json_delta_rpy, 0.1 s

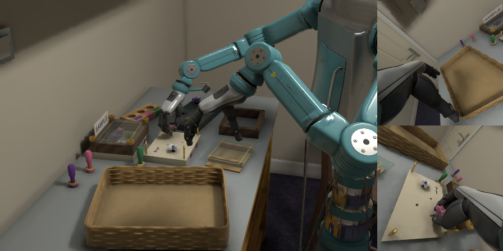R 563 -284 838, 0 0 -100, 76 65 0, 10, tips 16 36 123, 23 60 125, 6 61 124. L 478 233 1056, 0 0 -100, -100 0 0, 96, tips 15 12 123, 21 -106 124, 4 -106 125. Base. Camera 609 1219 1547, -6 -91 -42, -100 7 -1

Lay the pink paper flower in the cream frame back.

{"right": {"position": {"x": 0.1, "y": 0.0, "z": -3.1}, "grip": 0.00}}
